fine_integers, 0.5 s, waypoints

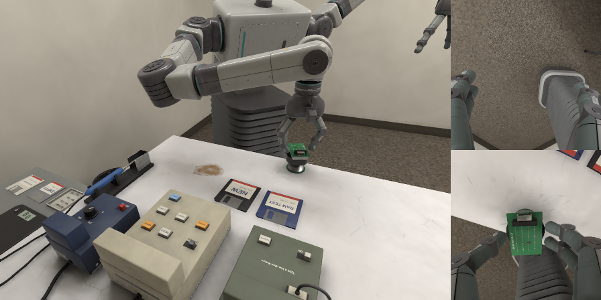R 575 -106 819, 0 0 -100, -37 -93 0, 51, tips 0 -35 145, 12 33 147, -12 33 146. L 496 426 1025, 0 0 -100, 0 -100 0, 126, tips 0 75 145, 12 -74 147, -12 -74 147. Camera 1025 -464 1138, -82 26 -51, 33 94 -4
57466,-10605,81889,30831,-5950,33,5079,0,-3466,14513,1151,3346,14668,-1151,3299,14644,49571,42568,102453,31402,-8,-34,12610,0,7515,14544,1152,-7410,14652,-1152,-7410,14652

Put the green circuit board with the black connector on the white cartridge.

55720,-11822,87412,30842,-5791,12,9701,0,-5986,14526,1151,5882,14685,-1151,5880,14664,49577,42544,102467,31412,-14,-33,12610,0,7516,14543,1152,-7410,14652,-1152,-7410,14652
